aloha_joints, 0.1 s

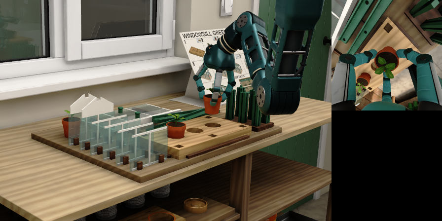R joints 57 9 123 33 -93 146, 345 -278 1025, 14 -4 -99, -97 18 -14, 50, tips 0 -33 152, 29 17 152, -29 17 152. Torso joints 794. Base. Camera -54 1202 1380, 34 -91 -25, -94 -35 3
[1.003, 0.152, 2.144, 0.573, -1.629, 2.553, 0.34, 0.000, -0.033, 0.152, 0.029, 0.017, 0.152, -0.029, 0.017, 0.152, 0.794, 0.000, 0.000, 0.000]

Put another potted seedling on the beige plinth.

[1.013, 0.086, 2.141, 0.606, -1.604, 2.488, 0.24, 0.000, -0.022, 0.148, 0.015, 0.008, 0.147, -0.015, 0.008, 0.146, 0.794, 0.000, 0.000, 0.000]
